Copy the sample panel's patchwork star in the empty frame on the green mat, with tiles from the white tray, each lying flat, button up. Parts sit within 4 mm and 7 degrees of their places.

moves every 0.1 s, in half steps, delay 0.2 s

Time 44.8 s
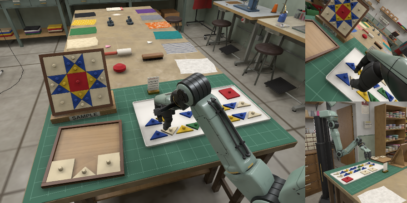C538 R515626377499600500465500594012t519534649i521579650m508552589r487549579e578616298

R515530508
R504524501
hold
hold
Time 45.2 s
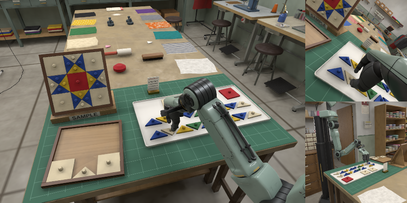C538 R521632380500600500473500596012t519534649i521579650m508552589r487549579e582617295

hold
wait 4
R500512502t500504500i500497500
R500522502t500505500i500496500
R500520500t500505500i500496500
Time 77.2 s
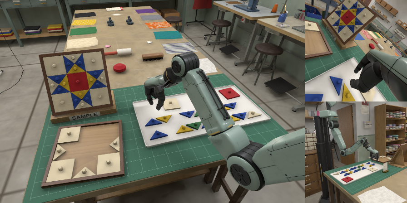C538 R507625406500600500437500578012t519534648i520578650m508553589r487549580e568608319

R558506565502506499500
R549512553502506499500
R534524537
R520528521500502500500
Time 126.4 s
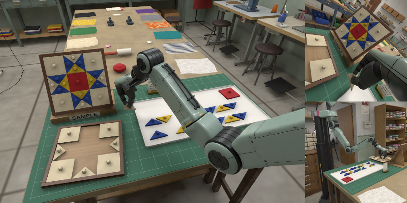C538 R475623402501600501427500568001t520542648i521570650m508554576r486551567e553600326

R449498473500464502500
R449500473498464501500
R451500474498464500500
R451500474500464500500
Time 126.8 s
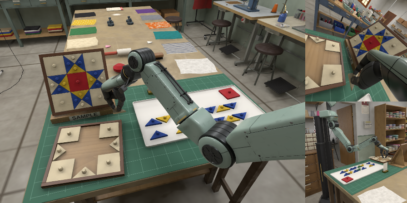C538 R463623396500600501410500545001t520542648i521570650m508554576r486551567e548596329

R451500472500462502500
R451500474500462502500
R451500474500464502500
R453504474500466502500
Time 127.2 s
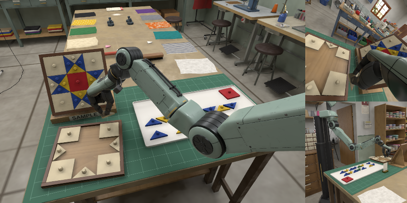C538 R452623390501600500401500517001t520542648i521570650m508554576r486551567e541590332

R457508475500468500500
R465514481500474500500
R472520487500480502500
R485526492
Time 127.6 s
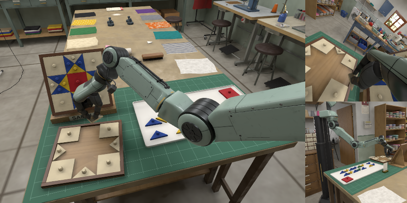C538 R441624384501600501401501490001t520542648i521570650m508554576r486551567e534582336

R497526497
R500518500500500500500
hold
hold
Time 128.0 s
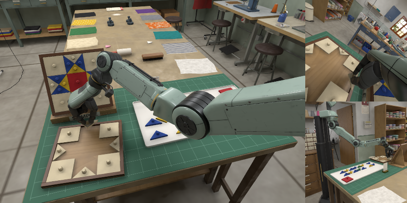C538 R437629383500600500402500481001t520542648i521570650m508554576r486551567e531579337

hold
hold
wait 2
R502508499500496500500
R505518497500494500500
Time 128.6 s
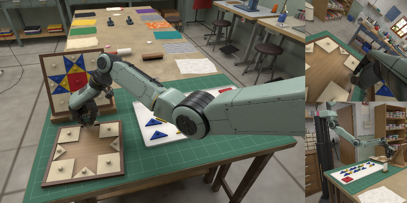C538 R437630383500600500402500481001t520542648i521570650m508554576r486551567e531579337

R502522499500496500500
R500520500
R500512502
R501508502
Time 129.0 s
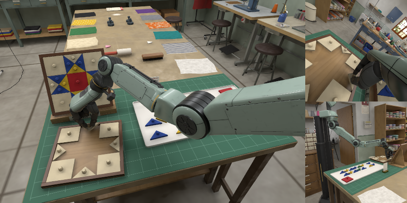C538 R438633382500600500402500478001t520542648i521570650m508554576r486551567e531579337

R501504504
R499502504
R500502502
R500504500
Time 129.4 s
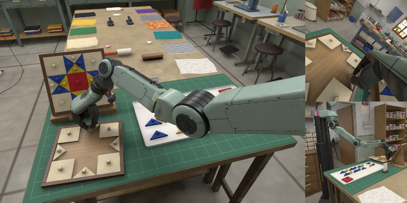C538 R438635383500600500402500478001t520542648i521570650m508554576r486551567e531578337

hold
hold
hold
Rt500505499i501494498
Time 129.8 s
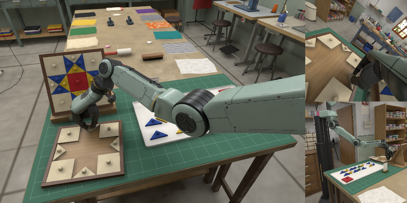C538 R438636383500600500402500478001t520542648i521570650m508554576r486551567e530578338

Rt500501500i500500501
Rt500499500i500501500
hold
Rt500499499i500501499
Ri500501500
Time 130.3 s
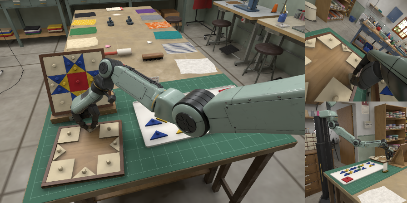C538 R438636383500600500402500478003t519540649i521571651m508554576r486551567e531578338

Rt500495500i499506500m500500501r500500501
Rt500494500i498509499m500501504r500498506
Rm500498508r500497508
R500500500t500498500i499503500m500498509r500497508
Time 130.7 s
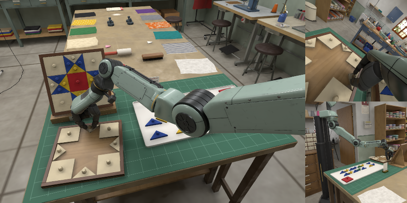C538 R438636383500600500402500478008t519537648i521574650m508554576r486551568e531578338

R500490500i500499501r500499506
R500474500r500500504
R512460501m499500503
R532456506500502500500r500500502
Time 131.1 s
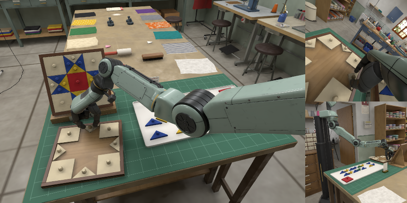C538 R438634383500600500403500478013t519534648i520579650m508552586r486548578e531578338

R557464510500504500500m500500503
R581476513498506500500
R597488517498506500500
R603496519498506500500
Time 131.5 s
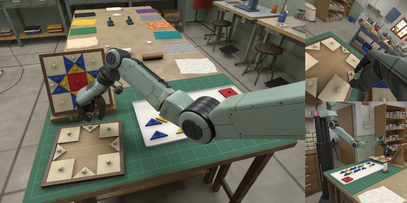C538 R447626384500600501402500480012t519534648i520578650m508552589r486548580e535583337

R603500517499508498500
R603502519499508498500
R604502519499506498500
R604502519499506498500
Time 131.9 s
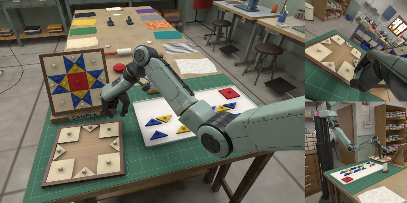C538 R469625388499600501401499486012t519534648i521578650m508552589r486548580e549594334

R601504518499508498500
R593506516499506498500
R579514513499504498500
R559524510500504498500
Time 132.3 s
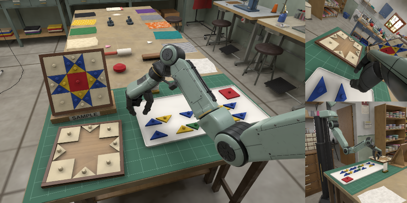C538 R492625391499600500400499491012t519534648i521578650m508552589r486548580e561601332

R535530506
R514530501
R502522500
hold
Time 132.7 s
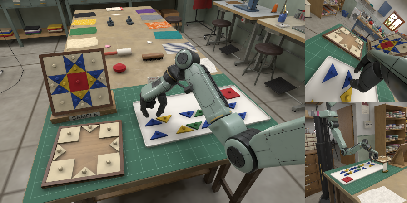C538 R503630393500600501400500493012t519534648i521578650m508552589r486548580e569604329

R500502500
hold
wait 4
R500510500t500503501i500495500
R500520500t500504501i500494500
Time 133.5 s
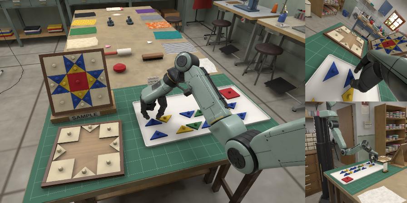C538 R503633393500600501400500493012t519534648i521578650m508552589r486548580e569605328

R500520498t500505500i501493500
R500514500t500506500i501493500
Rt500506500i501493500
R500502500t500501500i501493500
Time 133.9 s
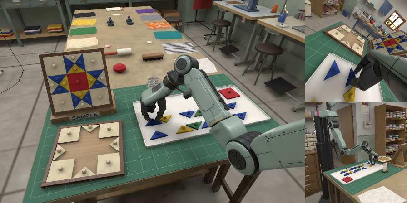C538 R503636393500600500400500493006t519537649i521572651m508552589r486548580e569605327

Rt501504498i501495498
R500502500t500508497i501492496m500500498r500501498
R500490500t501513496i502490495m500499496r500500496
R500472498
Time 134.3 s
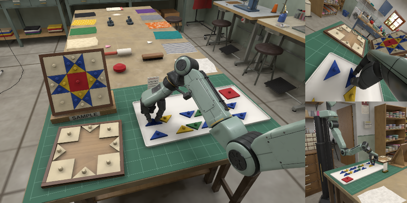C538 R503636393500600501400500493002t519539649i522568652m508552590r486548580e569605327

R493454496500502500500m500500496r500500496
R482448489t502511497i501489497m500500496r500500497
R457452475m500500496r500500497
R431464463498502500500m500500496r500501497
